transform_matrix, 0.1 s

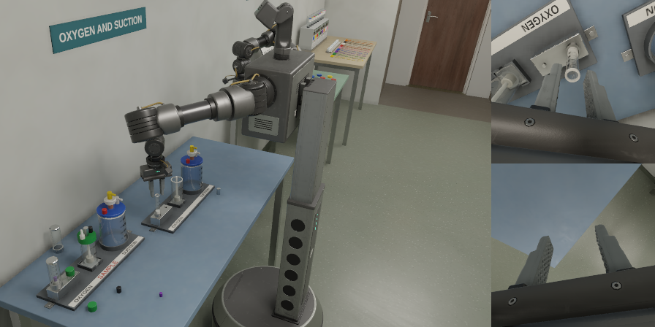R 358 -399 284, 0 0 -100, 75 -66 0, 52. L 400 355 154, 0 0 -100, 65 76 0, 28. Base. Camera -401 1607 1052, 30 -84 -46, -93 -36 6
right matrix: 0.664 0.748 -0.004 0.358 0.748 -0.664 -0.001 -0.399 -0.004 -0.003 -1.000 0.284; gripper: 0.052
left matrix: -0.764 0.645 0.000 0.400 0.645 0.764 -0.004 0.355 -0.002 -0.003 -1.000 0.154; gripper: 0.028
base: 0.000 0.000 0.000

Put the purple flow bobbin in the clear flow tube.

left matrix: -0.761 0.648 -0.001 0.390 0.648 0.761 -0.004 0.372 -0.002 -0.003 -1.000 0.177
